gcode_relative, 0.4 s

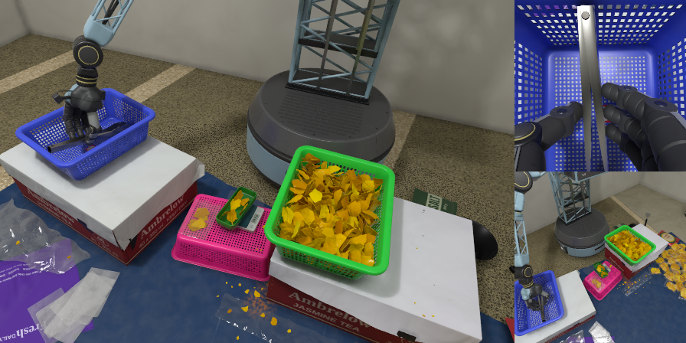R 517 -739 288, 32 -13 -94, -38 -93 0, 24, tips 0 -34 176, 30 9 179, 0 14 178, -30 18 178. Camera 1235 48 1038, -70 -17 -70, -29 95 6

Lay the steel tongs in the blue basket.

G91 G1 X-0.5 Y-0.1 Z-2.0 A0.3 B0.7 C1.7 S75.4
M100 (thumb) 0.0 -21.7 -1.0
M100 (index) 0.0 31.4 -3.2
M100 (middle) 0.0 30.0 -1.0
M100 (ring) 0.0 26.3 -1.2
